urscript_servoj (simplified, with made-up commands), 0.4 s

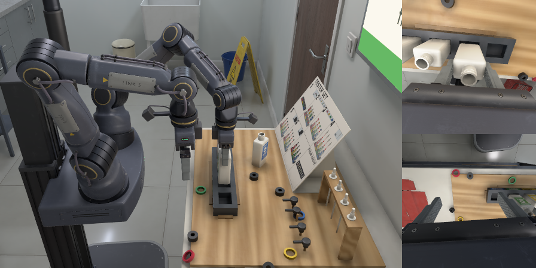R joints 19 -9 15 108 -18 80 -2, 320 -310 311, 0 0 -100, 0 100 0, 110. L joints -21 56 29 78 -42 72 -124, 462 -89 159, 0 0 -100, -10 -100 0, 55. Torso joints 539. Base. Camera 292 -1119 907, 7 84 -53, 100 -9 0
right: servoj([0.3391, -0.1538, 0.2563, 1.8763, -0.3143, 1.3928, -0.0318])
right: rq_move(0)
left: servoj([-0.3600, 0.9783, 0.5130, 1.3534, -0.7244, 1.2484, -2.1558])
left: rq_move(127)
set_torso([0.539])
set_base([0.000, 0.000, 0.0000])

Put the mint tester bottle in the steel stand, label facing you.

left: servoj([-0.3535, 0.9850, 0.5040, 1.3765, -0.7381, 1.2145, -2.1463])
left: rq_move(157)
